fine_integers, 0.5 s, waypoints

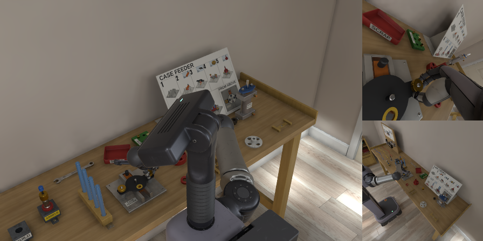R 499 -141 53, 0 -1 -100, 51 -86 1, 18, tips 11 23 104, 20 57 105, 4 51 104, -8 36 47. Base. Camera -403 395 1079, 64 -49 -60, -63 -78 -3
49913,-14066,5335,30181,8292,-7,1829,1096,2293,10373,1964,5709,10526,389,5055,10395,-817,3566,4686,0,0,0

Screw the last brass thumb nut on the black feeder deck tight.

50474,-13631,5452,27387,15393,19,3325,1154,1387,10392,2069,6492,10542,448,6149,10473,-817,3466,4886,5,-1,2
